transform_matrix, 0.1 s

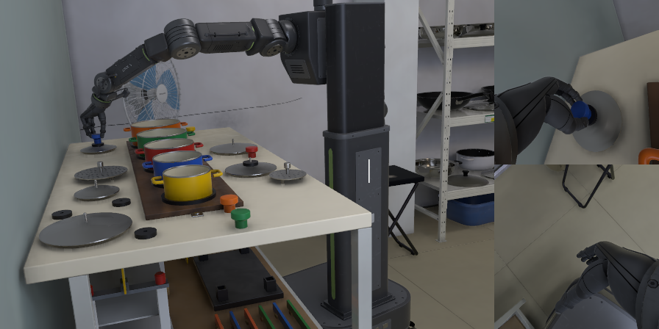R 275 -277 441, 27 73 -63, 10 -68 -73, 81, tips 13 -10 103, 18 89 104, 3 90 105, -11 90 102, -24 88 86. L 355 730 906, -2 0 -100, -87 -49 2, 27, tips 13 -20 104, 20 -59 105, 5 -61 104, -8 -34 48, -18 -35 43. Base. Camera -1333 1122 1177, 84 -48 -24, -51 -86 -6
right matrix: 0.958 0.098 0.269 0.275 -0.135 -0.675 0.725 -0.277 0.252 -0.731 -0.634 0.441; gripper: 0.081; thumb: 0.013 -0.010 0.103; index: 0.018 0.089 0.104; middle: 0.003 0.090 0.105; ring: -0.011 0.090 0.102; little: -0.024 0.088 0.086
left matrix: 0.494 -0.869 -0.016 0.355 -0.869 -0.494 -0.003 0.730 -0.005 0.016 -1.000 0.906; gripper: 0.027; thumb: 0.013 -0.020 0.104; index: 0.020 -0.059 0.105; middle: 0.005 -0.061 0.104; ring: -0.008 -0.034 0.048; little: -0.018 -0.035 0.043
base: 0.000 0.000 0.000

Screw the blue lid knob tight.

right matrix: 0.959 0.096 0.267 0.276 -0.134 -0.677 0.724 -0.276 0.251 -0.730 -0.636 0.442
left matrix: 0.115 -0.993 -0.009 0.357 -0.993 -0.115 0.000 0.729 -0.001 0.009 -1.000 0.903; gripper: 0.013; thumb: 0.015 -0.043 0.096; index: 0.019 -0.047 0.102; middle: 0.005 -0.048 0.101; ring: -0.009 -0.035 0.047; little: -0.018 -0.034 0.044
